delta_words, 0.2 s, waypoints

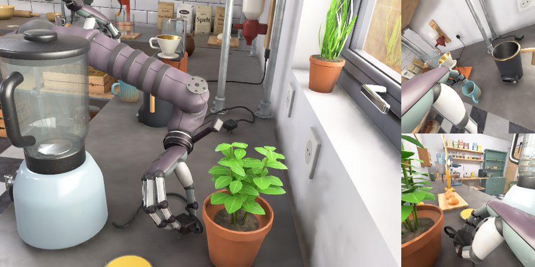R -9 443 524, 30 77 -57, -71 -21 -67, 31, tips 16 12 140, 22 58 142, 4 58 142, -13 50 137, -27 52 121. L -321 277 1152, 0 100 0, -77 0 -64, 114, tips 15 24 137, 21 -109 141, 4 -109 141, -13 -110 136, -28 -111 118. Camera 1390, 3 44 90, 100 -7 0

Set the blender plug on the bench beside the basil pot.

R right 2 down 8 near 4 cw 1 close 15t499515498i499491497m501492497r500499499l500501500 L right 0
